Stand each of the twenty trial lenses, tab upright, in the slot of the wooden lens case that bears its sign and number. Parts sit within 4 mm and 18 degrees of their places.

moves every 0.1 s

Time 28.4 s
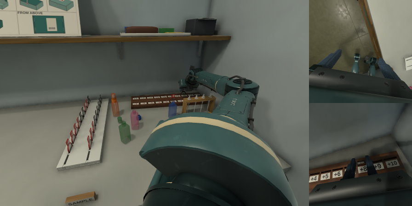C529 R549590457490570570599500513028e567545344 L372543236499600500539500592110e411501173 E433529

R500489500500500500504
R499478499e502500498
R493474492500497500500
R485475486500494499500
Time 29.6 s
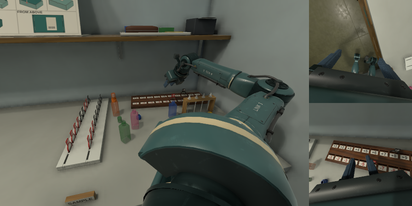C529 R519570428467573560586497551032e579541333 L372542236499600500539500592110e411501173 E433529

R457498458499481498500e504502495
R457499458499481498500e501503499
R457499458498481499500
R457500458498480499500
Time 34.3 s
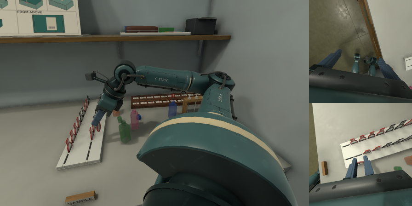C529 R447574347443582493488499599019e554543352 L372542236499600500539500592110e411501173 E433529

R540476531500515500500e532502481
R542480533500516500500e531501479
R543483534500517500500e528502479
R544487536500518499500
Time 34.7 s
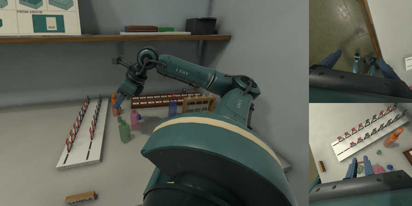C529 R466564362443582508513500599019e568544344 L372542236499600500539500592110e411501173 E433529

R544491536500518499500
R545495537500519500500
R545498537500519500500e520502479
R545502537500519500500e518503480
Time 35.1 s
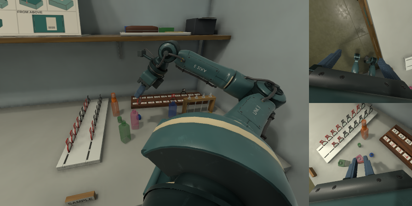C529 R485561378447582523539500592019e577544335 L372542236499600500539500592110e411501173 E433529

R545506537500519500500e515502482
R545508537500519500500e513500483
R545509536500518500500e510500486
R545510536500518500500e508498488
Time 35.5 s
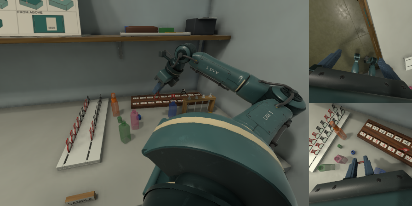C529 R502563392454582534560500580019e583545327 L372543236499600500539500592110e411501173 E433529

R545511536500518500500e506499491
R546511536500518499500e504499494
R545511536500518499500e502499497
R545512536500518500500e500499500
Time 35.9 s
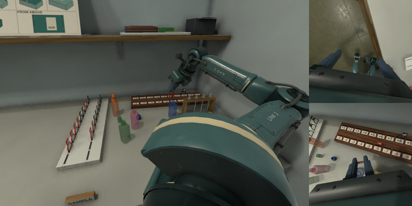C529 R523568409466582546581500559019e585544325 L372542236499600500539500592110e411501173 E433529

R545512536500517500500e498498503
R544512536500516500500e496500507
R543512536501516499500e494500509
R542514536501515500500e492500512
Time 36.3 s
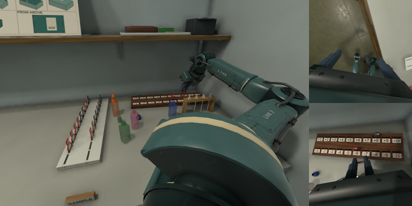C529 R540573422476582552591501541019e583544327 L372542236499600500539500592110e411501173 E433529

R542516534500514500500e490501515
R538516531500512500500e489502515
R532516527501511499500e490502514
R523515520501509499500
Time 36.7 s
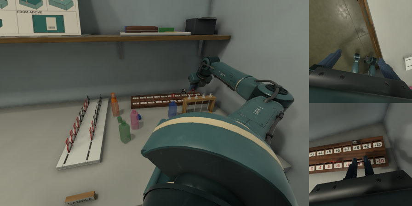C529 R557579436487582556598501522019e579545333 L372542236499600500539500592110e411501173 E433529

R515513513500507500500
R507509507500504500500
R502505502
hold
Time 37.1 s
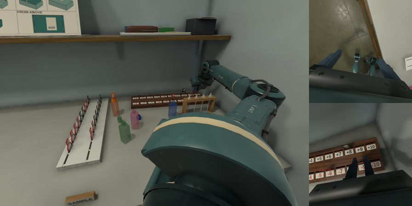C529 R563584441492582557599500514019e577545335 L372543236499600500539500592110e411501173 E433529

R499500500
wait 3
R500501500
R500502500
R500503500
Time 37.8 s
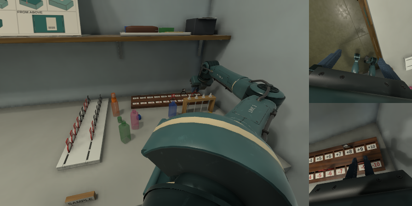C529 R563585441492582557599500514019e577545335 L372543236499600500539500592110e411501173 E433529

R500505500
R500506500
R500506500
R500505500
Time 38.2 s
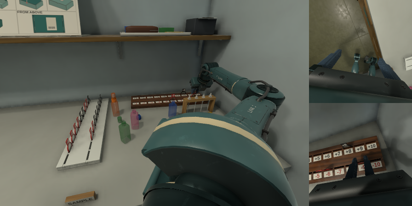C529 R563587441492582557599500514019e577546335 L372543236499600500539500592110e411501173 E433529

R500505500
R500505500
R500505500
hold
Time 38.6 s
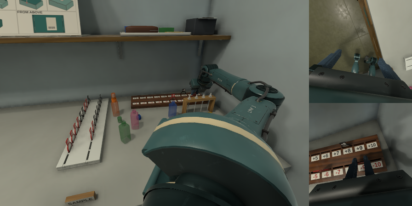C529 R563589441492582557599500514019e577546335 L372543236499600500539500592110e411501173 E433529

hold
hold
R500500500500500500509
hold
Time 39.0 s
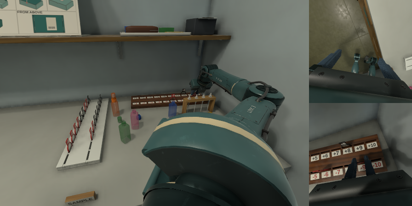C529 R563589441492582557599500514027e577546335 L372543236499600500539500592110e411501173 E433529

hold
hold
hold
hold
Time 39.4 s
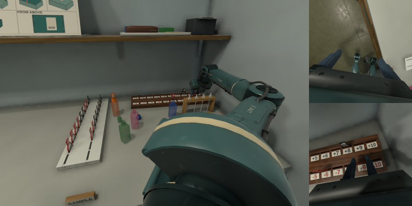C529 R563589441492582557599500514028e577546335 L372543236499600500539500592110e411501173 E433529

hold
hold
hold
hold
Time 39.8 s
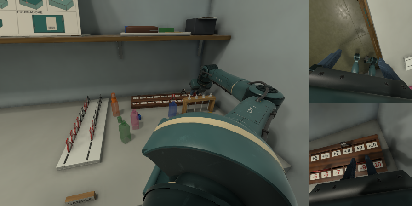C529 R563589441492582557599500514028e577546335 L372543236499600500539500592110e411501173 E433529

hold
hold
hold
hold
R500489500500500500504
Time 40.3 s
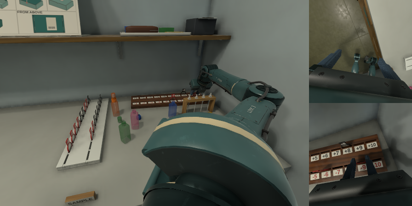C529 R563589441492582557599500514030e577546335 L372543236499600500539500592110e411501173 E433529

R499478499500499500500
R490473492500497500500
R480475485500495501500e508498490
R470477478501492501500e510500488
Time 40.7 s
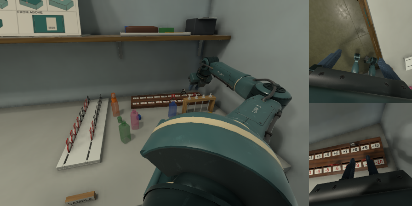C529 R559579438490582557598500518032e579544333 L372543236499600500539500592110e411501173 E433529

R463480474501490501500
R458483470501488501500
R455486468501487502500
R453489466501485502500e507502490
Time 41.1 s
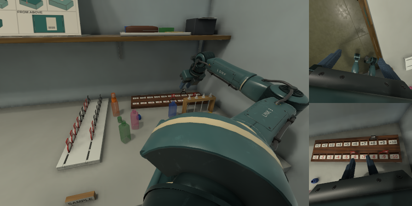C529 R539571424477580555593501536032e583543328 L372542236499600500539500592110e411501173 E433529

R453491466500484502500e505505493
R452493466500483502500e503506496
R451494466501483502500e502504498
R451496465501483502500e501504498
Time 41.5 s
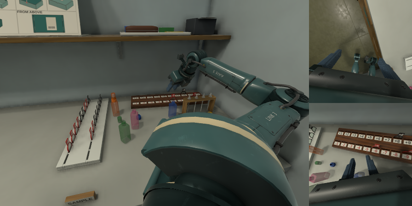C529 R519568409463579549582503557032e585545325 L372542236499600500539500592110e411501173 E433529

R452497465501482502500e499503502
R452499465501482502500e497503504
R452500465501482502500e494504508
R452500465501482502500e492504511
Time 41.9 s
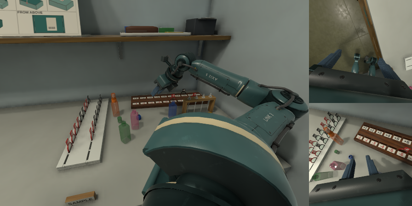C529 R499568394450577539564504576032e583547327 L372543236499600500539500592110e411502173 E433529

R452501465501482502500e492503512
R452501465501482502500e490502514
R452501465501482502500e487499517
R453502465501482502500e484499519
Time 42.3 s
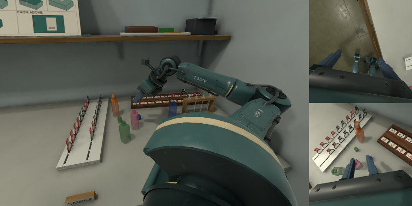C529 R479569379439575525542504591032e579547333 L372542236499600500539500592110e411501173 E433529

R453504465501483501500e482500521
R453504466501483502500e477499523
R453504466501483502500
R454506466501483502500
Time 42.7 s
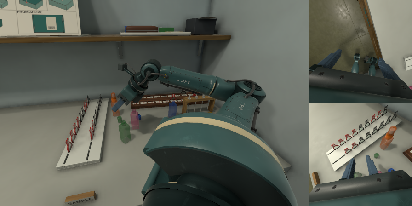C529 R459570364433574510518503598032e570546342 L372542236499600500539500592110e411501173 E433529

R454507466502484502500
R454509466501485502500
R454511467501485501500
R455513469501486501500
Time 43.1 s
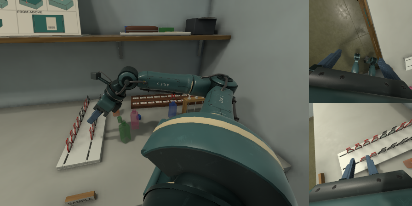C529 R442574352431572498499502600032e555544352 L372542236499600500539500592110e411501173 E433529

R457514469501488501500
R461514472501490502500
R465514476501490502500
R474514484501492501500
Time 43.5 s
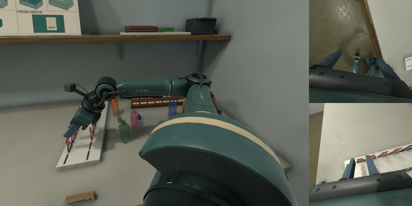C529 R423581338431571486480500598032e537545359 L372542236499600500539500592110e411501173 E433529

R483512490500494500500
R492508496
R498504499500499501500
R500502500
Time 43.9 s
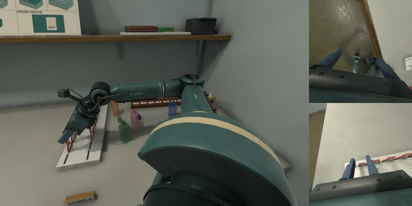C529 R420584337431571484477500597032e532546360 L372542236499600500539500592110e411501173 E433529

hold
hold
hold
R500506500
R500513500500501500495
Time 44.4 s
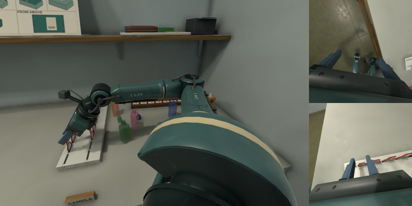C529 R420586337431571484477500597032e532546360 L372542236499600500539500592110e411501173 E433529

R500514500
R500510500
R500506500
hold
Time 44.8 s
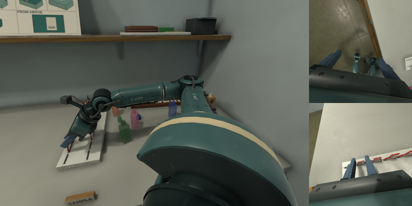C529 R420590337431571484478500597027e532547360 L372542236499600500539500592110e411501173 E433529

hold
R500499500500500500489
hold
hold
hold
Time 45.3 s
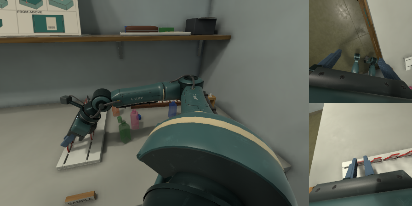C529 R420590337431571484478500597019e532547360 L372542236499600500539500592110e411501173 E433529

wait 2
R500496500
R500491500
R501485500
R502481501
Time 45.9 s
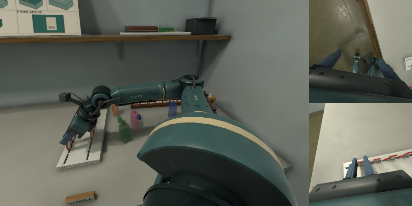C529 R420587337431571484478500597019e533546360 L372542236499600500539500592110e411501173 E433529

R507478504500504500500
R514476508500508500500
R521477515500513500500
R525479522500516500500
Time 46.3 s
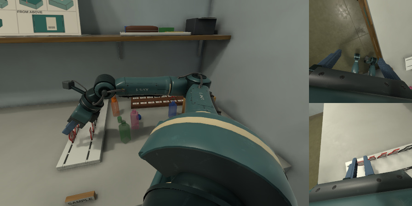C529 R426577340430571492488500599019e538545358 L372542236499600500539500592110e411501173 E433529

R528483529500518500500
R531485534500518500500
R534488539500519500500
R536492542499520500500e530504486 Le500500499
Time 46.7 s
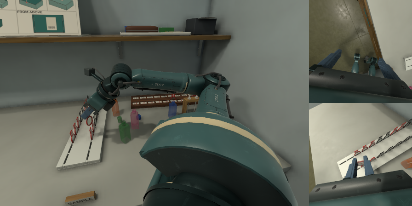C529 R439570354430570511515500599019e551544354 L372542236499600500539500592110e411501173 E433529

R537495544500520500500
R538496545500519500500
R539499545500519499500
R539500546500520500500
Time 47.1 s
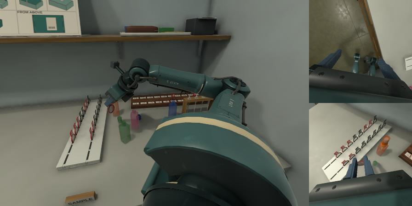C529 R455568373436571530542500591019e563546347 L372543236499600500539500592110e411501173 E433529

R538501546500520500500e516503487
R538501546500520500500e514503489
R538503545500520500500e511501491
R539505545500520500500e509500492
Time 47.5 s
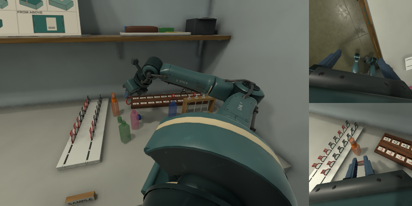C529 R471569393447571547566500575019e569546342 L372543236499600500539500592110e411501173 E433529

R539506545500520500500e508501493
R538507544500520500500e503500497
R537509543500520500500e501498499
R536511541500519500500e498500501
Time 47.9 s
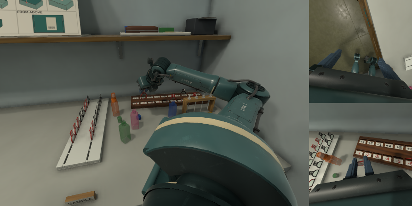C529 R485571410460571559583500556019e571546341 L372542236499600500539500592110e411501173 E433529

R534512538500519500500
R532513535501519500500
R528515530501518499500
R524515526500516499500
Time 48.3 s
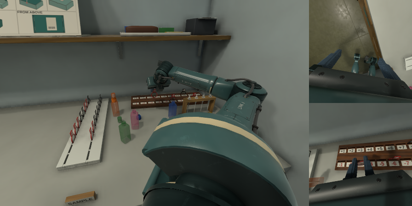C529 R500577427480570568596500528019e570546342 L372543236499600500539500592110e411501173 E433529

R517515519500512500500
R512513513500508500500
R506509506500504500500
R502505502
